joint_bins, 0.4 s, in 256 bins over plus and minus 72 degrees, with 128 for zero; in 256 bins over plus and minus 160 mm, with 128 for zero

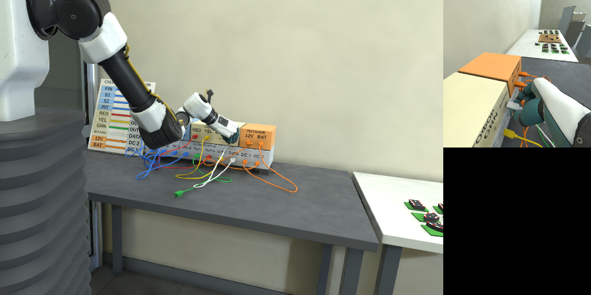R joints 21 28 72 -21 -73 121, 521 -580 142, 58 -22 -79, -35 -94 0, 2, tips 15 34 124, 16 60 125, 7 44 68, -10 40 60, -21 41 54. Torso joints 417. Base. Camera -703 -421 395, 97 -10 -23, -9 -99 6

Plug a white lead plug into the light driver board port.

130 127 127 127 126 128 0 130 141 121 131 115 120 128 128 127 128 129 127 127 129 125 128 128 128 128
